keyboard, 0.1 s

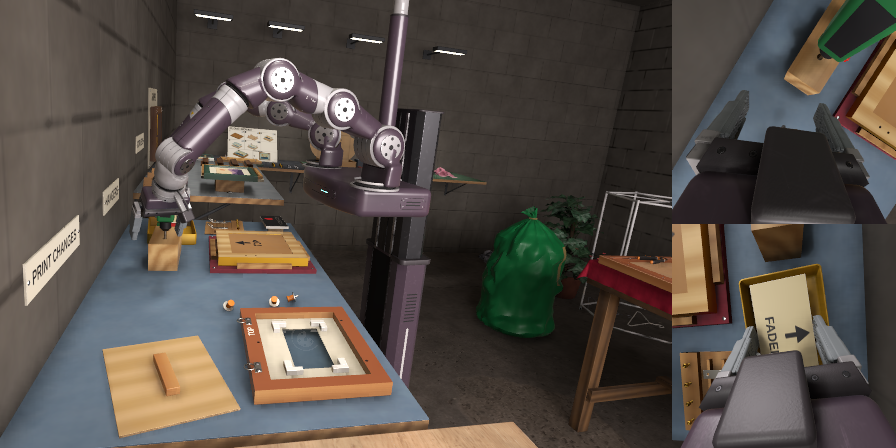R -485 355 1475, 20 83 -53, -94 0 -35, 79. L -393 309 1093, -32 85 42, 79 0 61, 94. Base. Camera 1310, 2 22 97, 100 -10 0

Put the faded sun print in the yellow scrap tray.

R> f6 s1 x5 L> d9 f1 w4
